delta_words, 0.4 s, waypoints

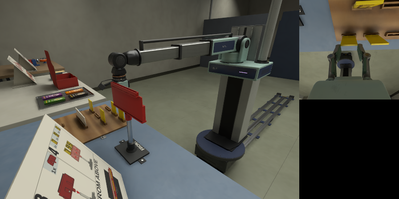R -152 332 723, 0 100 0, -63 0 78, 47. Camera 419, -1 39 92, 100 3 0

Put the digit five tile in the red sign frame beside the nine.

R up 22 tipaway 0 close 10
